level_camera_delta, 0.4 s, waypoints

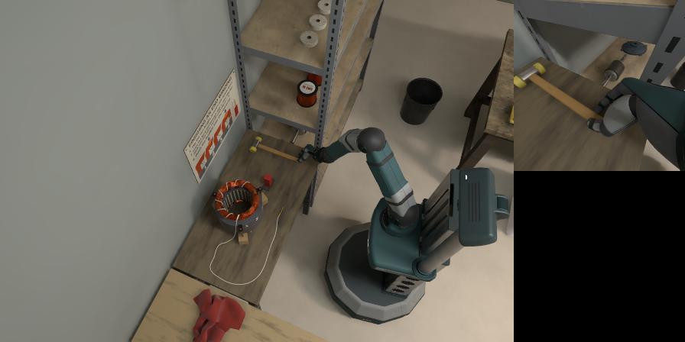R 101 1736 981, -64 76 -11, 18 29 94, 6, tips 17 31 123, 16 60 125, 7 44 69. Base. Camera 2517, -5 88 47, 100 6 0

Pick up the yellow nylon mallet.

R543496479499497492494t499513497i501486495m500500496 B500500500
